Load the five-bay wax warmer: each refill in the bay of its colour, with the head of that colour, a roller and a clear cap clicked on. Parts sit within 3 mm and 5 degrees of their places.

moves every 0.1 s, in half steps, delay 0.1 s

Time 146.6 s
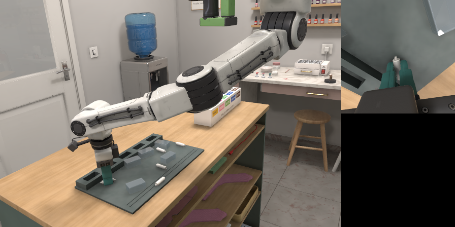C520 R440630450500600500526500404011e513547420

R508464510
R525450531500496500500
R545448556500490500500e507466478
R557452572500486500500
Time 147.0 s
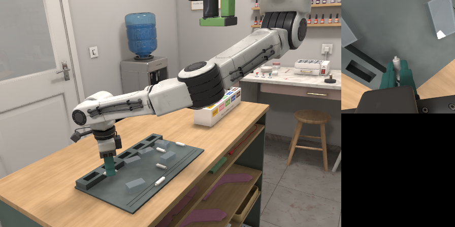C520 R444622455500600500529500404011e514544417

R564460580499484498500
R566466584501484497500
R568472585502486499500e493488505
R568474585500486500500
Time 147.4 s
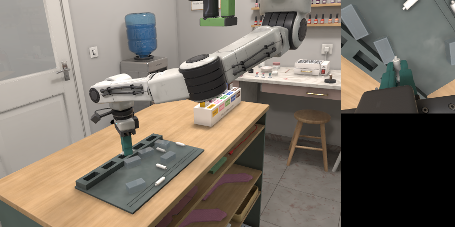C520 R457614471500600500539500408011e515539415

R568474585500484500500
R567472586501484497500
R567474586501486497500e475492529
R567474586500486500500
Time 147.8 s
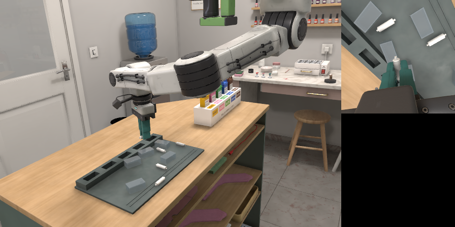C520 R472609490500600500549500413011e512538418

R567474586500484500500
R567474586500484500500
R568474585500486500500
R568474585500486500500e463500567
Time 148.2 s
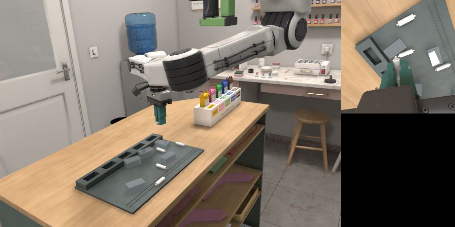C520 R488603510499600500559500419011e504537430

R568472585501484497500e464498574
R568472585501484497500e465496582
R567474586500486500500
R567474586500486500500
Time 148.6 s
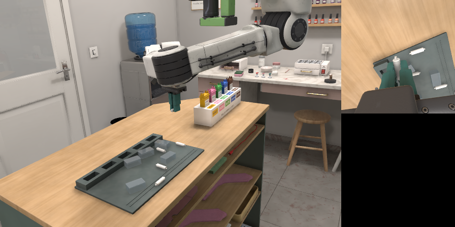C520 R500598526500600500567500426011e498537441

R568474585500484500500
R568474585500484500500e479496602
R567474586500486500500e484492604
R567474586502486499500e492492608
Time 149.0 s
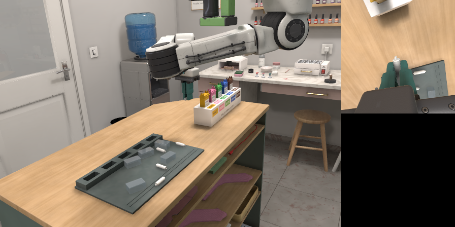C520 R515592545500600499575500433011e492536463

R568478585502486499500e499492610
R566484584500486500500
R562494579500486500500
R545510556500488500500
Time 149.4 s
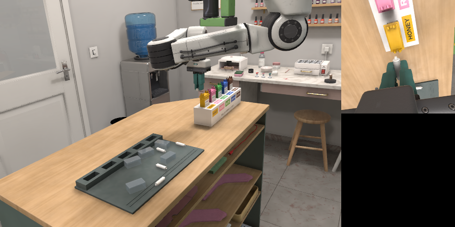C520 R529588563500600499581500441011e492535486

R525518531502492499500
R511514513
hold
hold
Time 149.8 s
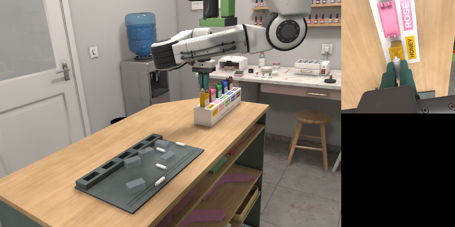C520 R534591569500600500584500445011e494537497

hold
R500508500500502500500
R501516502500504500500
R501516502
R502514499
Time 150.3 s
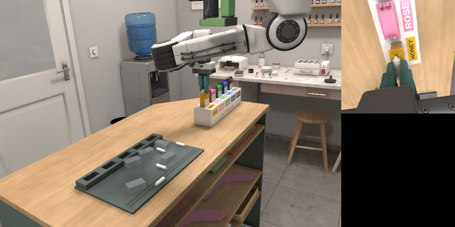C520 R534593569500600500583500444011e494538497

R502514499
R500518500
R500526500
R500532500e501508497
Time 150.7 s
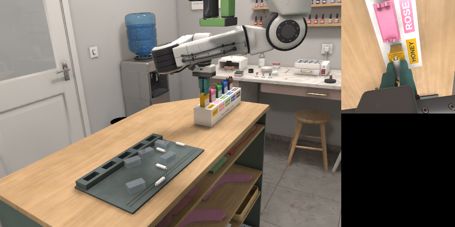C520 R534596569500600500583500444011e495541496

R500534500e501508497
R499530498e504516499
R501518497498500501500e502512499
R501504497
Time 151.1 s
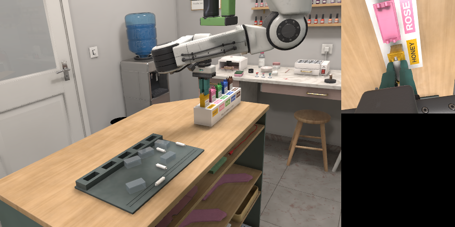C520 R534597569500600501583500444011e494540496

R499492498
R499482498
R500482500
hold
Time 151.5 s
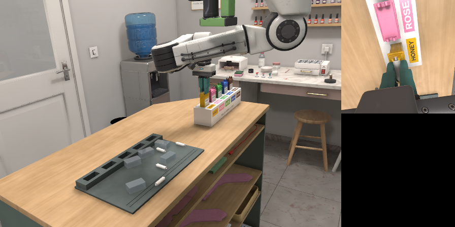C520 R534595569500600500583500444011e494539496

hold
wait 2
R502506499
R502514499500500500512
hold
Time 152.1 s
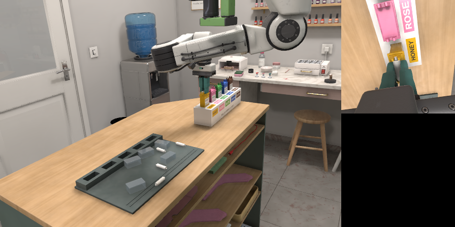C520 R534595569500600500583500444011e494539497

hold
hold
R500500500
hold
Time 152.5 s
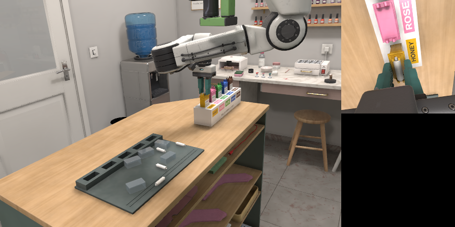C520 R534596569500600500583500444023e494540497

hold
hold
R499484498
R496468491
R485458465
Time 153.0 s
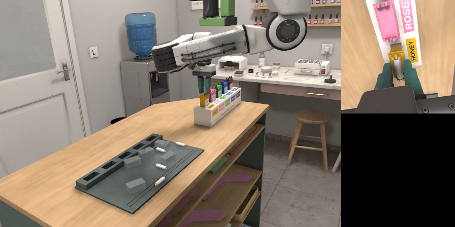C520 R533593568500600500583500444023e494538496

R473460435e482474430
R465478413
R461498403
R459514402
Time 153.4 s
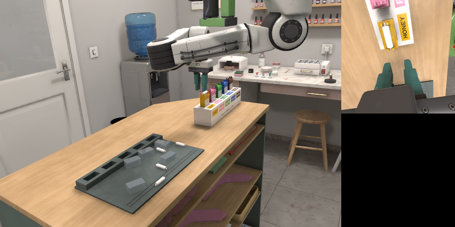C520 R528588555500600500583500444023e491535484

R459520402
R461524403e516504383
R461526403
R460528404500502500500
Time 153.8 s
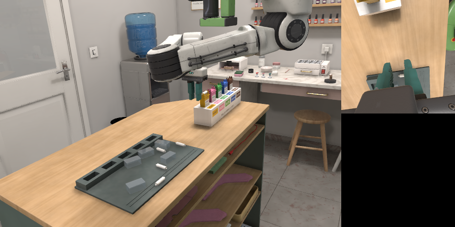C520 R518593531500600500583500444023e495538452

R460528404
R460526404
R461526403
R461528403e560494403
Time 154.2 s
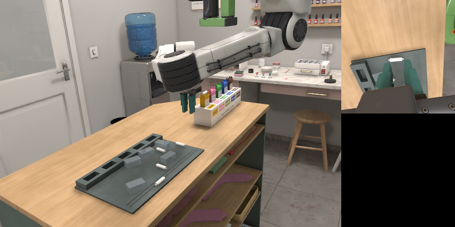C520 R510599511500600500582500443023e505539428

R460528406
R460526404
R460526404
R460526404
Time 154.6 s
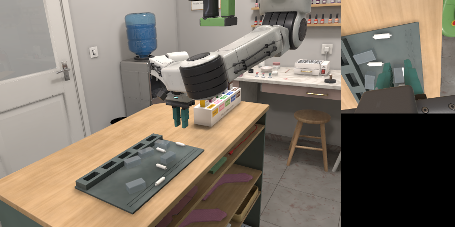C520 R501605490500600501582500443023e519538410

R461528403498502501500
R460528404
R460526404e555490458
R460526404
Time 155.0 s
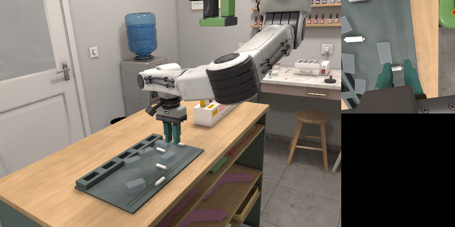C520 R494611472500600500582500442023e530538401

R460528404
R463530407
R466532416
R476530441
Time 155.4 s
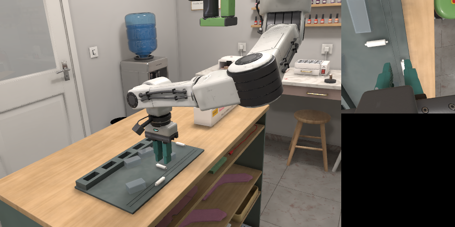C520 R485617452500600500582500443023e540538395

R485524465
R494514485
hold
R500500500
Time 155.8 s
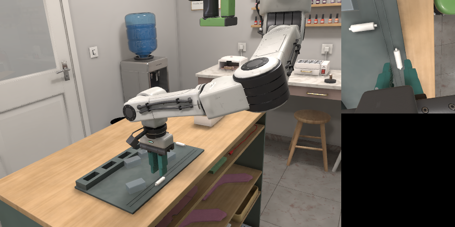C520 R483621446500600500582500443023e543540394

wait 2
R500508500
R501518502
R501530502
R500536500
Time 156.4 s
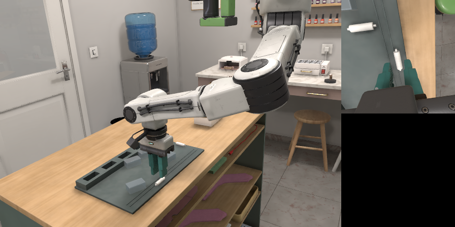C520 R483624446500600500582500443023e543542394

R502530499
R502520499e497506503
R500510500
hold
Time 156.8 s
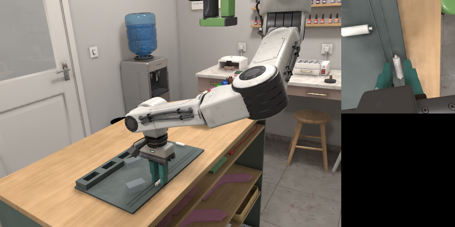C520 R483629446500600500582500443023e542544395

hold
R501500502500502500478
hold
hold
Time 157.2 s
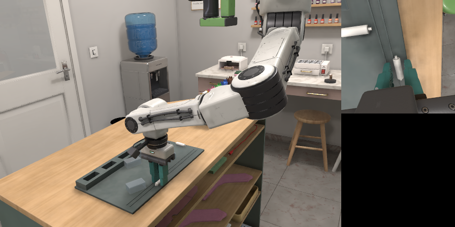C520 R483630446500600500581500442023e542544395

hold
hold
hold
hold
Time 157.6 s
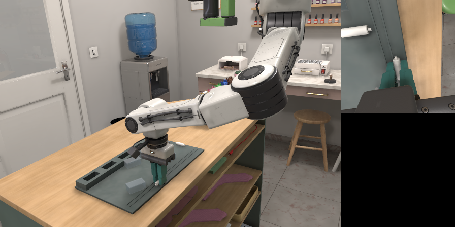C520 R483630446500600500581500442011e542544395

hold
R502484506
R508470516
R521460544
R532456573500498500500
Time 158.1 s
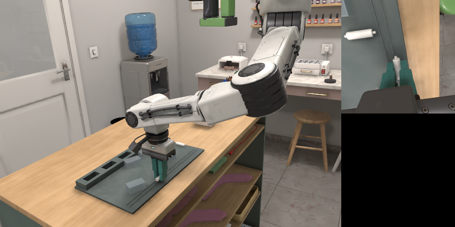C520 R484626448500600500581500442011e542543395

R541458591
R543464597
R544468601e450500532
R546468600e444500538
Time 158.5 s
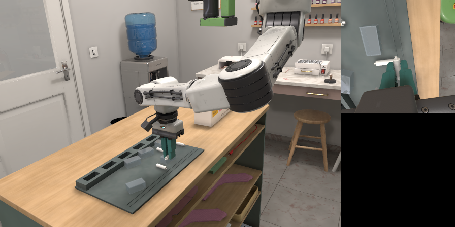C520 R492617468500600499582500443011e536541398

R546468598e440502546
R544468599502498499500e437504554
R544468601e434510563
R544468601e431512573
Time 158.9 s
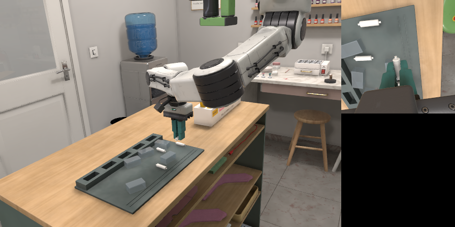C520 R502611489500600500582500443011e523541407

R544468599
R544468599
R546468598
R546468598500498500500
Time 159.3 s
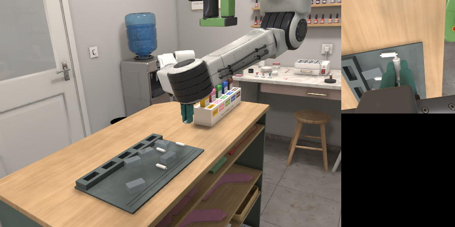C520 R511604510500600500582500443011e508544425

R544468599
R544468599
R544468599e463490623
R546468598e470484625
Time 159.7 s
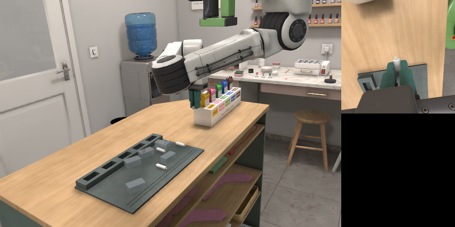C520 R520597531500600500583500444011e497544449

R544468599
R544468599
R544468599500498500500
R546470600
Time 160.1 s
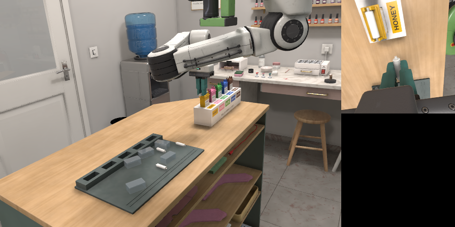C520 R530590552500600500583500444011e492541476

R546474600e517482618
R544480601e522480609
R544496599e527488601
R541512591e535502592
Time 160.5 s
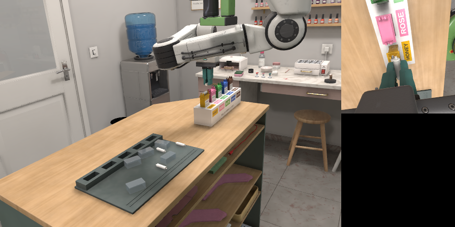C520 R539586574500600499583500445011e495538502

R528524562e526510557
R513530529e512514521
R503522507502498499500
hold
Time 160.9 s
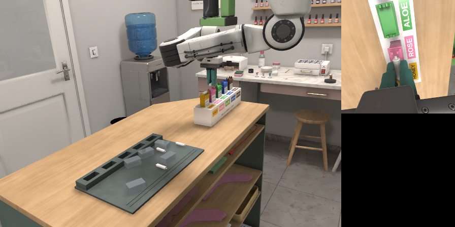C520 R544591585500600500583500445011e501539515

hold
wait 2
R497506499500502500500
R497512499500504500500
R497516499
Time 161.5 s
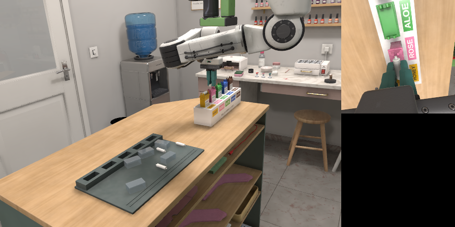C520 R544591585500600500584500445011e501540515

R499514498
R500514500
R500516500
R500526500
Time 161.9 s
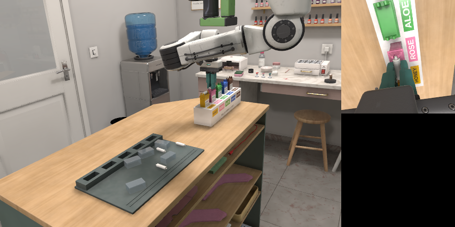C520 R544595585500600500583500444011e501542514

R500532500
R500532500
hold
R499518498
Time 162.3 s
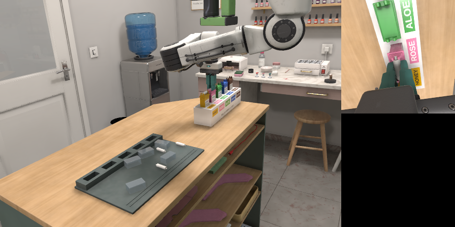C520 R544596585500600500583500444011e501543514

R499506498
R501494497
R502484499
R500484500
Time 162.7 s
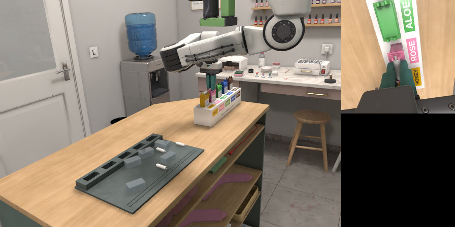C520 R544596585500600500583500444011e501543514

hold
hold
hold
R502504499e498492501
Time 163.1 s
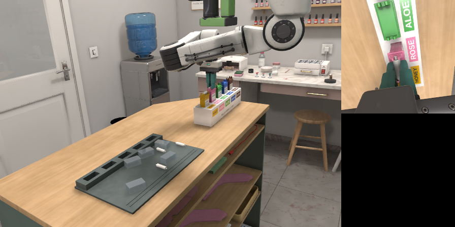C520 R544594585500600500583500444011e501542514

R502512499500500500512e500498500
hold
R499504498
hold
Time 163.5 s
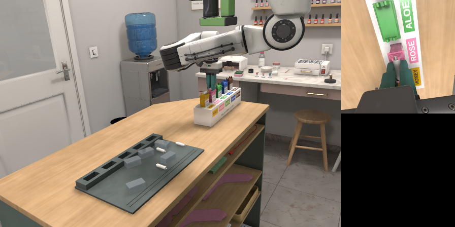C520 R544596585500600500583500444011e501542514

hold
hold
hold
hold
R499484498
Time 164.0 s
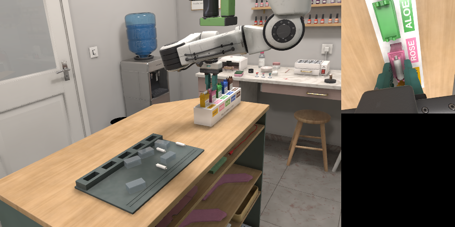C520 R544596585500600500583500444023e501542514

R495468491500498500500
R483458466500490500500
R469460439500482500500
R458478417500474500500
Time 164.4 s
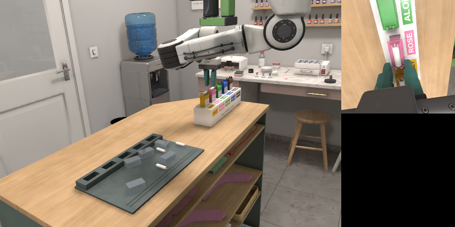C520 R540589578500600500587500450023e498539507

R453498409500470500500e471504400
R452512407498468501500
R452516407498466501500
R452522407500466500500
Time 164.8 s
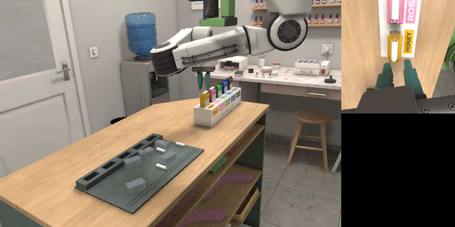C520 R531589561500600500595500468023e493541491

R452524407500466500500
R452526407497468499500e508514386
R452526407497468499500
R452524407500466500500
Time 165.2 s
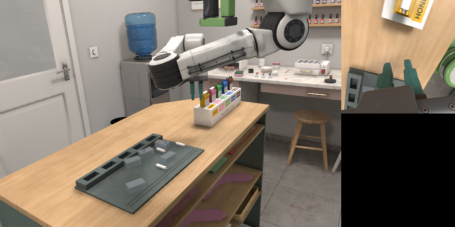C520 R520595539500600500600500495023e495546460

R453524409500466500500
R453524409500468500500
R453524409498468501500
R452524407498466501500e549504404
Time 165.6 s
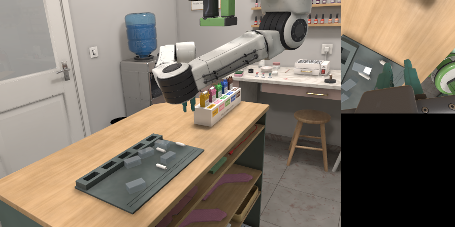C520 R511600521500600501599500517023e501549442

R452526407500466500500e557502406
R452526407500468500500
R453526409500468500500
R453524409498468501500
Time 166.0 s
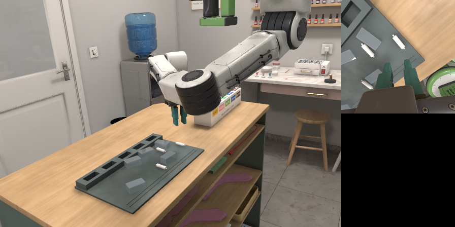C520 R501606502500600500592500540023e513550422

R453524409498466501500
R453526409500466500500
R453530409500468500500e553502454
R455536414500468500500e545504466
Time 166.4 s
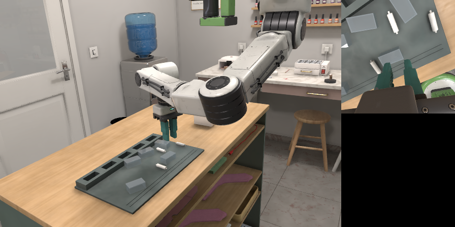C520 R491611482500600500579499562023e526552409

R460542423498470501500
R474540448498476501500
R488532473500486500500
R495518491501494502500
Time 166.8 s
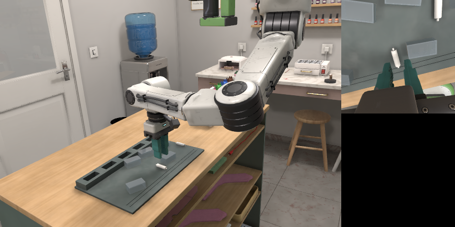C520 R484620469501600500565500576023e534554404

hold
hold
hold
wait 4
R501508502500496500500
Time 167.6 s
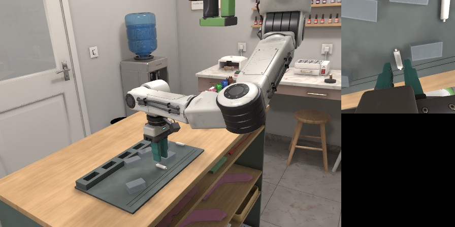C520 R483621468500600500564500577023e535555404

R501518502
R500530500
R500536500500498500500
R500532500
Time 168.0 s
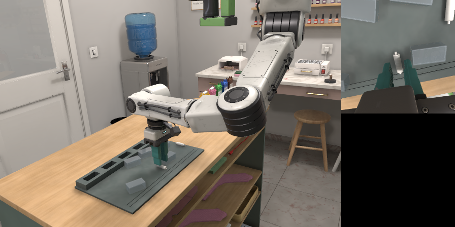C520 R483626468500600500563500578023e536558404

R500522500
hold
hold
R500500500
